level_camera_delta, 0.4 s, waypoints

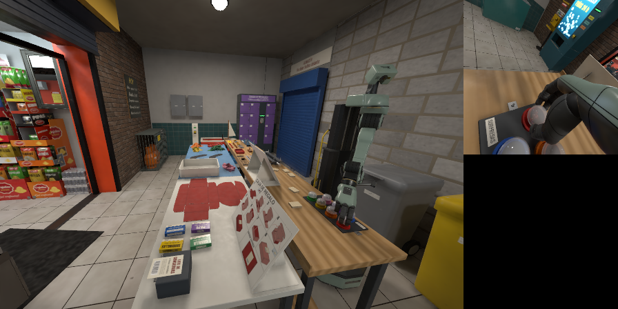R 577 514 650, 0 100 0, -64 0 -77, 44, tips 19 23 148, 31 86 150, 7 86 149, -13 51 67. Base. Camera 565, 1 28 96, 100 -2 0

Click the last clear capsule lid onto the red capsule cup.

R500503500500500500505t500497500i500504500m500504500r500500500 B500500500
